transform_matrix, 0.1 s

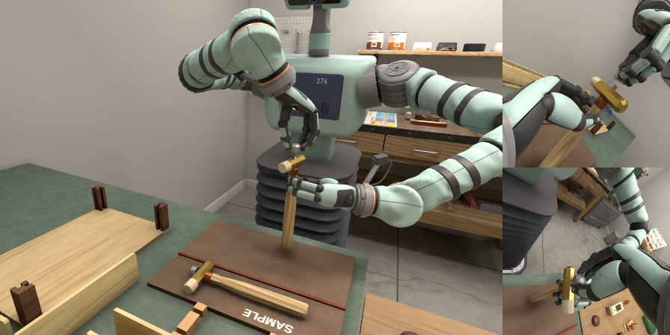R 457 73 1107, 2 0 -100, -71 71 -2, 14, tips 13 25 105, 20 52 105, 5 52 105. L 457 79 1030, -27 -96 0, -96 27 -12, 10, tips 14 -29 105, 19 -52 105, 5 -50 105. Base. Camera 993 224 1260, -85 -39 -35, -42 91 3
right matrix: -0.707 -0.707 0.019 0.457 -0.707 0.707 -0.003 0.073 -0.012 -0.016 -1.000 1.107; gripper: 0.014; thumb: 0.013 0.025 0.105; index: 0.020 0.052 0.105; middle: 0.005 0.052 0.105
left matrix: -0.114 -0.957 -0.266 0.457 0.028 0.265 -0.964 0.079 0.993 -0.117 -0.004 1.030; gripper: 0.010; thumb: 0.014 -0.029 0.105; index: 0.019 -0.052 0.105; middle: 0.005 -0.050 0.105
base: 0.000 0.000 0.000

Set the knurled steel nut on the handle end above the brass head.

right matrix: -0.707 -0.707 0.020 0.456 -0.707 0.707 -0.003 0.072 -0.012 -0.016 -1.000 1.106; gripper: 0.000; thumb: 0.014 0.036 0.102; index: 0.019 0.047 0.103; middle: 0.005 0.046 0.103
left matrix: -0.113 -0.957 -0.267 0.457 0.026 0.265 -0.964 0.079 0.993 -0.116 -0.005 1.030; gripper: 0.000; thumb: 0.016 -0.053 0.094; index: 0.018 -0.041 0.101; middle: 0.004 -0.038 0.099
